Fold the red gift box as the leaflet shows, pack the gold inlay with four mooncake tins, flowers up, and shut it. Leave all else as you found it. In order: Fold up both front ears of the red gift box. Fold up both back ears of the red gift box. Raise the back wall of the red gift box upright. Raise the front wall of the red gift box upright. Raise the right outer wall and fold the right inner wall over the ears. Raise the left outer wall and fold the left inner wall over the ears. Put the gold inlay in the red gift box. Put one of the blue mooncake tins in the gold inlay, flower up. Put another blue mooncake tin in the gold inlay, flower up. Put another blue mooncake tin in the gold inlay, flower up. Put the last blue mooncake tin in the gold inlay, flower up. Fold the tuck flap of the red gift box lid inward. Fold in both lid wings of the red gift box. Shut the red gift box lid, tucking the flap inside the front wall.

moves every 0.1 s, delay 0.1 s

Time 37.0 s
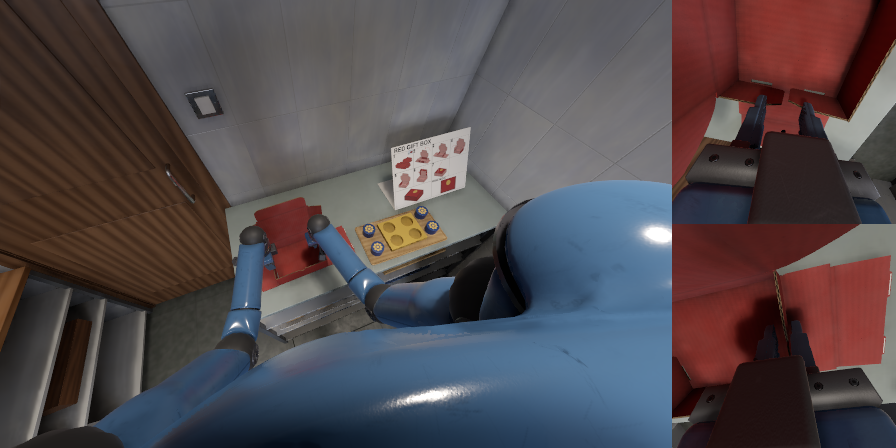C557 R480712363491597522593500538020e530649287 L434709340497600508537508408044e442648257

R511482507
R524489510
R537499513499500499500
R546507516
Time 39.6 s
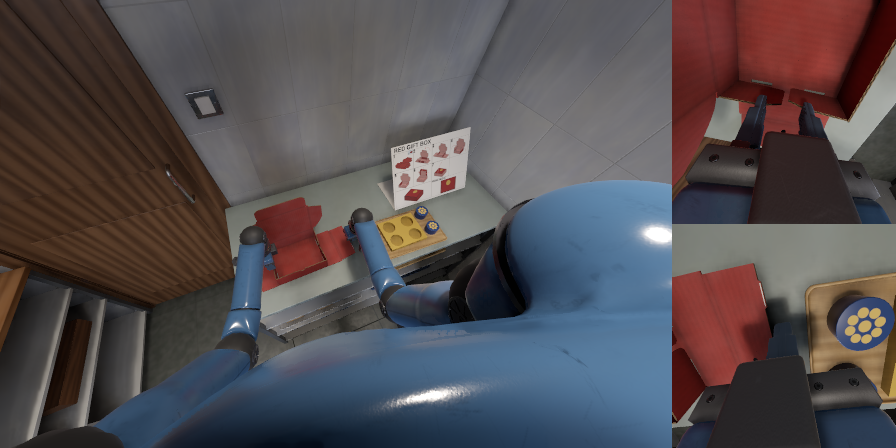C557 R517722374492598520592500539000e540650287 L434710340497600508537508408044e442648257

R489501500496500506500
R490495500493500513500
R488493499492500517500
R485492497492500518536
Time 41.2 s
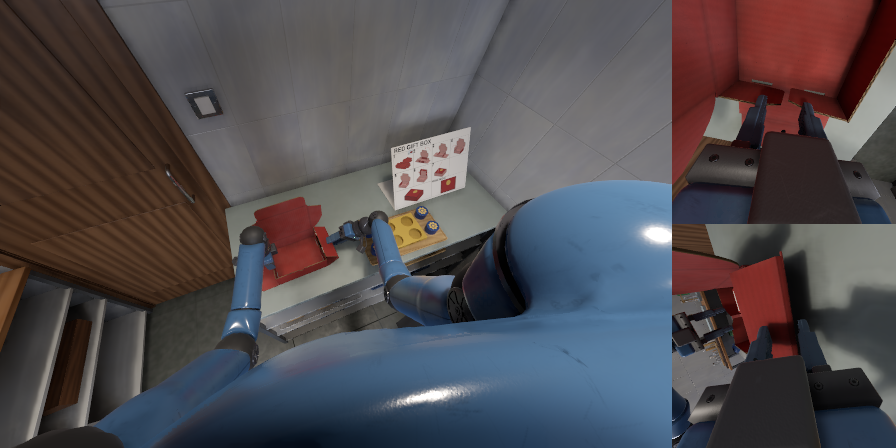C557 R491710363420560495557578525036e543649292 L433710340497600508537509408043e442648257

R480497497506504492500 L498517503
R481500498508503488500 L498514503
R483502499509503485500 L498511503
R485503500510503484500 L499509503
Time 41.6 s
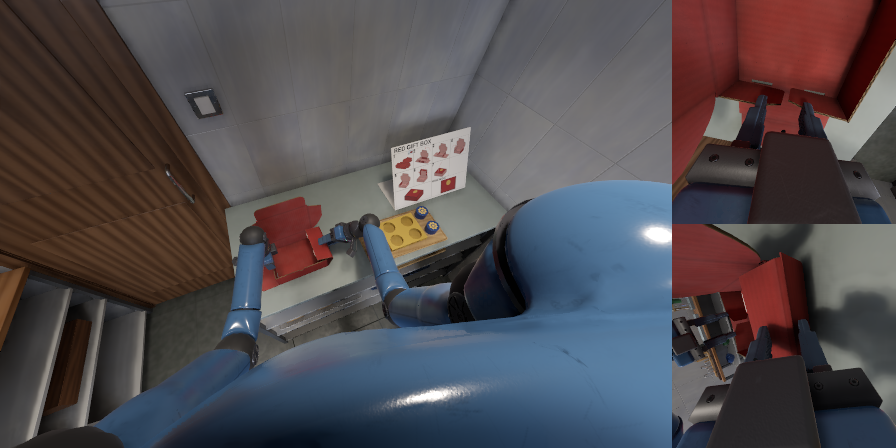C557 R484708361428570505568567529037e541651281 L433709340497600508537509408043e442648256

R489505501511503485500 L499508503
R493507501512503485500
R496508502513503485500
R497509503513503486500
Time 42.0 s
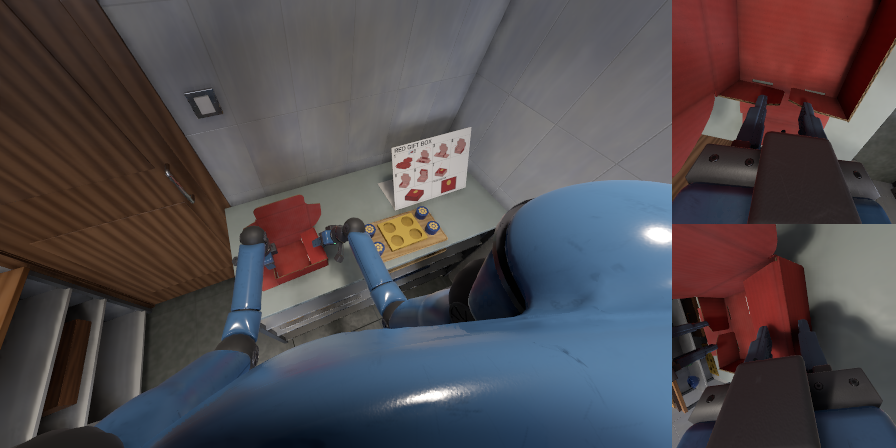C557 R480709360446582521582545536036e542652274 L434709340496600509537510408043e443648255

R498513504513503487500
R499516505515503487500
R500517506516503488500
R500516506516502490500
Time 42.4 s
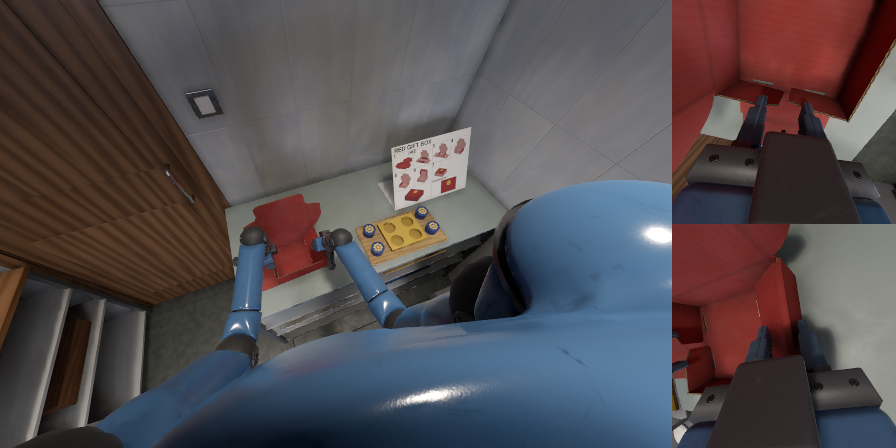C557 R479713361463583541590521539036e543653269 L434709340496599510537510408043e443648255

R500515506517502491500
R500513505517501492464
R502509505510500495500
R505506505
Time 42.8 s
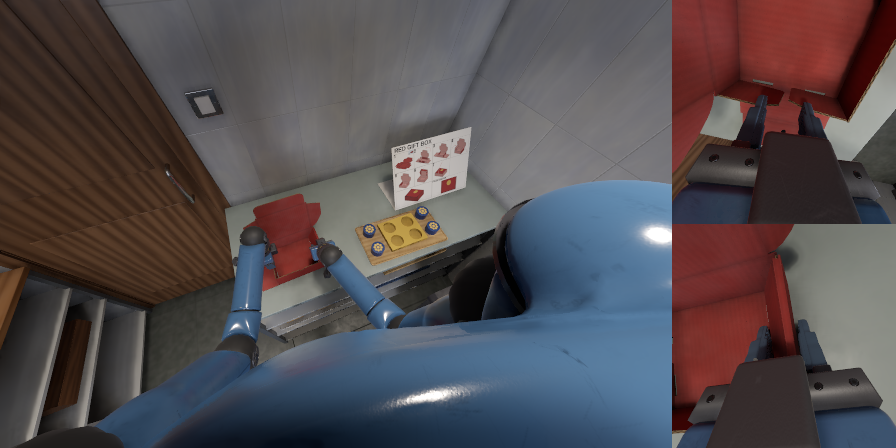C557 R480718362473575561592501539036e544653267 L434709340496599510537510408043e443648255

R505503504501500500500
R503502503
hold
R500502502
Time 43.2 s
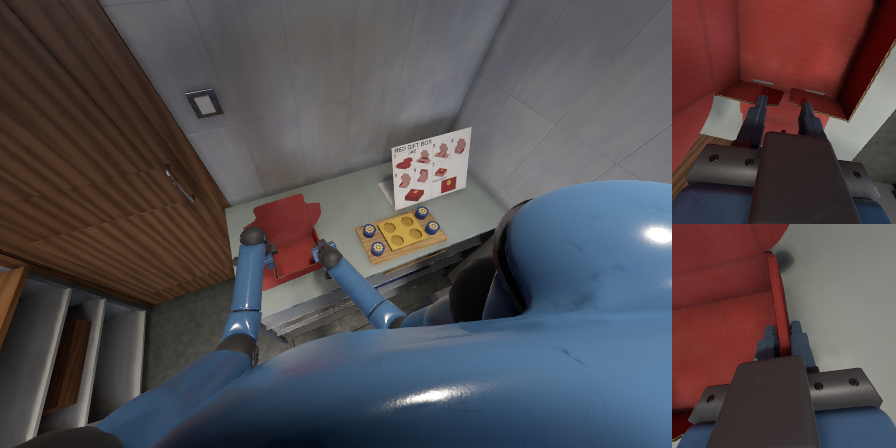C557 R481718363474574561592500539013e544653267 L434709340496599510537510408042e443648255

hold
hold
R500507502500500500497 L499501501
R501512502 L499493502501498501497
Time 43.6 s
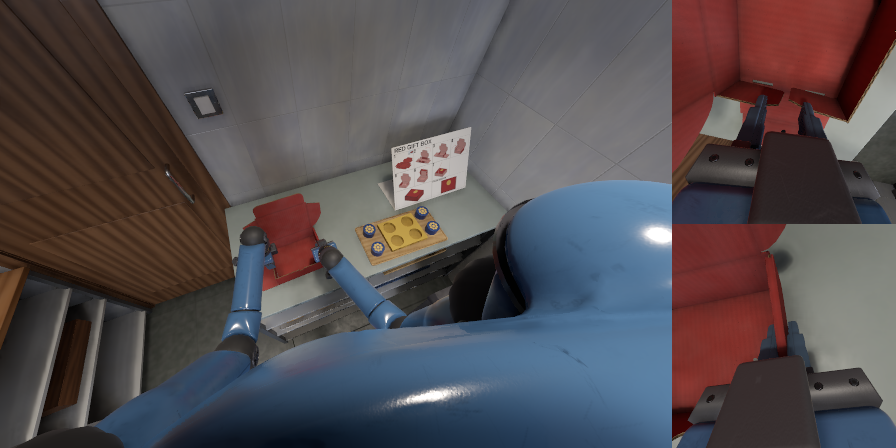C557 R481718363474574561592500540013e544653267 L434709340496599510537510408042e443648255

R502518503 L498487502501496500497
R503524503 L495486501501493500500
R503526503 L491494499501488499500
R503524503 L488502498502484498497
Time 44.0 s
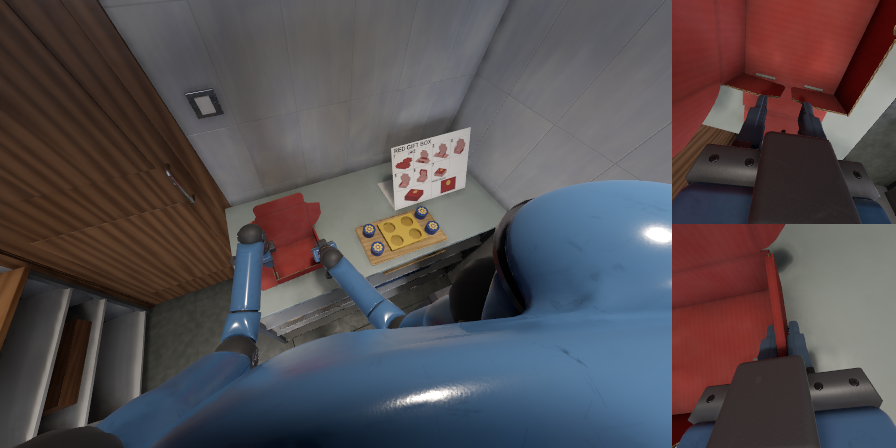C557 R481720364474575561592500540014e543653269 L432703340495599511545512412039e442648255

L486505498502482497497
L486505498501482497500
R503521504502500501506 L486505497501482498497
L485504496501482498500
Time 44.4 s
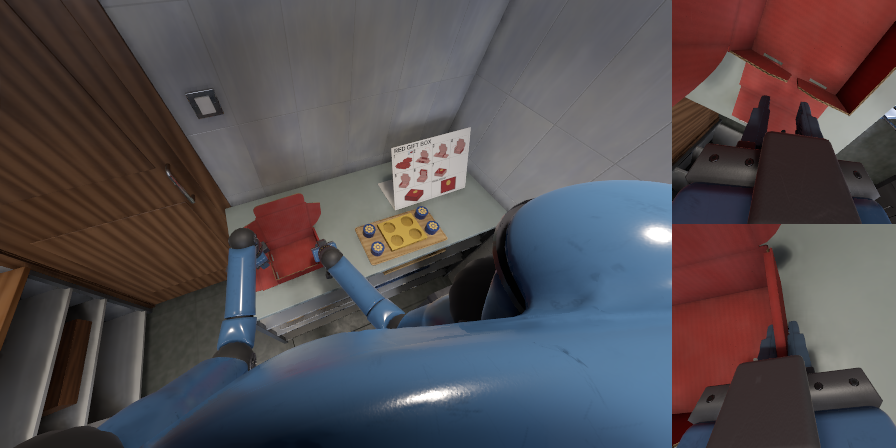C557 R481720363474576560592500540014e543653269 L427704337496599513568512428033e441649251

L486504496502482498497
L486505497502482498500
R502520504 L486506497501482497497
L485505497501482497500
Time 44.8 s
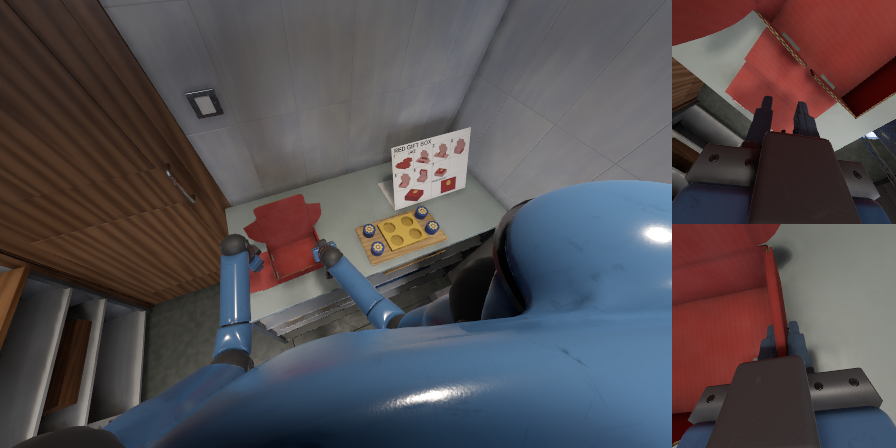C557 R481720364474576559592500540013e543653269 L421705334495599515586512450027e440650248

L486505497501482498497
L486505497502482498500
L486505497502483498497
L485505496501483498500
